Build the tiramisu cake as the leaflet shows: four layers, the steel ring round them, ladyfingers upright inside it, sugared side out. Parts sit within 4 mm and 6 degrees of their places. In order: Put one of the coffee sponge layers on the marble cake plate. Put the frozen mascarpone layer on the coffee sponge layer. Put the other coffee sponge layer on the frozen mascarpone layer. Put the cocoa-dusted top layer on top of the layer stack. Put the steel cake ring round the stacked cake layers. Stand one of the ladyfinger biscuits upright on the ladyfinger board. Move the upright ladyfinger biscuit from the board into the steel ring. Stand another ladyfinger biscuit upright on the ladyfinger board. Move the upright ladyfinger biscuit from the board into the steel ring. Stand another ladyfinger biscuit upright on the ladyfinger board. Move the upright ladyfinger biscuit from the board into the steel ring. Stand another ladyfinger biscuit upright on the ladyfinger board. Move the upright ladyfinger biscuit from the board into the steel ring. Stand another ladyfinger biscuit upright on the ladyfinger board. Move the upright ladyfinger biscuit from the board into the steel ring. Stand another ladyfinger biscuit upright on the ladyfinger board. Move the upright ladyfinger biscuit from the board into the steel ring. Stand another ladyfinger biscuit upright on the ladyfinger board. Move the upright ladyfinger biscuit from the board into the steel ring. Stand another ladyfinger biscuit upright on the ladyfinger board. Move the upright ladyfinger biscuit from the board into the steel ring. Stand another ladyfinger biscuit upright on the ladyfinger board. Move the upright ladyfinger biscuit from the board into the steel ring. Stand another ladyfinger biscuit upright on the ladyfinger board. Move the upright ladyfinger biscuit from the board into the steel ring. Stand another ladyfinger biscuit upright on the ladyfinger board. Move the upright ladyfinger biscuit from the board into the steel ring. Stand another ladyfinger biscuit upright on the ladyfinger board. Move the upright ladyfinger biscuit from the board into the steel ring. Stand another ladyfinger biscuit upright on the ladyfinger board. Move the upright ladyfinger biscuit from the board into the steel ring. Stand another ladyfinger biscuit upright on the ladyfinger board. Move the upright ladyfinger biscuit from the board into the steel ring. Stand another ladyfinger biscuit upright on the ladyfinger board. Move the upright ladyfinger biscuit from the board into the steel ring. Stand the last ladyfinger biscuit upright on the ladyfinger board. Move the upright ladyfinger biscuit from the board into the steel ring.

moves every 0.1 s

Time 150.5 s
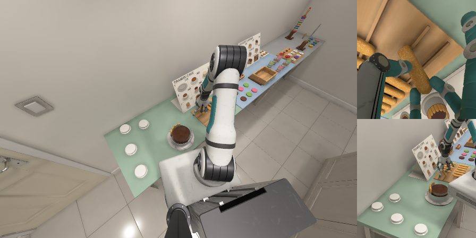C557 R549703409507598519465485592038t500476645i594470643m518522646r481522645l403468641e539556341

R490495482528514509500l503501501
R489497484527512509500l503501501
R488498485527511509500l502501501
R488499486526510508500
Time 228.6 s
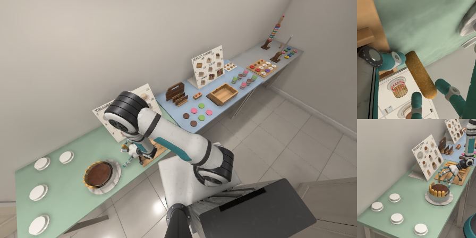C557 R408710324423557528447418520062t500461647i612463629m523532647r477532647l389464631e461573304

hold
hold
hold
hold
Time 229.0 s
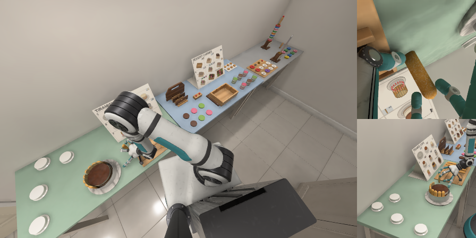C557 R408710324423557528447418520062t500461647i612463629m523532647r477532647l389464631e461573304

hold
hold
hold
hold
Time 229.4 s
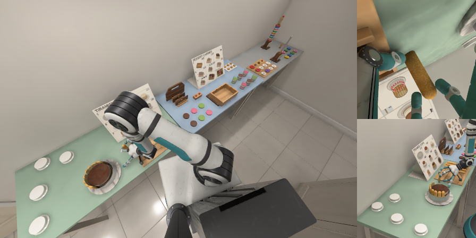C557 R408710324423557528447418520062t500461647i612463629m523532647r477532647l389464631e461573304

hold
R500496500498500495500t500498500m501501500r499501500
R499493500496500489500
R498490501494500483500
